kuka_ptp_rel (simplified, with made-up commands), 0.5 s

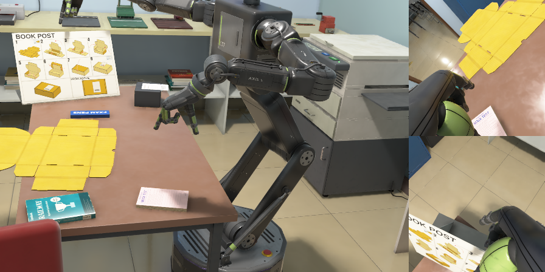R joints 92 56 -51 31 58 -89 69, 558 -632 326, 40 48 -78, 7 -86 -50, 71, tips 16 -12 123, 15 105 124, 6 43 77, -10 40 67, -22 39 62. L joints 50 76 -47 104 89 -60 -13, 473 350 196, 0 1 -100, -82 58 0, 72, tips 15 12 123, 15 -106 124, 6 -43 74, -10 -40 66, -21 -39 60. Torso joints 434. Base. Camera 1053 1533 762, -45 -79 -40, -88 47 8

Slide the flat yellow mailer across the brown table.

R: PTP_REL {A1 -5.84, A2 4.92, A3 2.38, A4 11.77, A5 4.01, A6 -0.62, A7 0.74}
R: GRIP(64.5)
R: SET_thumb({thumb_x -0.1, thumb_y 4.3, thumb_z 1.1})
R: SET_index({index_x 0.1, index_y -8.7, index_z 2.1})
L: PTP_REL {A1 -0.09, A2 -2.74, A3 -0.67, A4 -0.03, A5 -1.47, A6 -0.14, A7 -0.55}
L: GRIP(67.5)
L: SET_thumb({thumb_x 0.1, thumb_y -2.7, thumb_z 0.9})
L: SET_index({index_x -0.1, index_y 3.1, index_z 0.7})
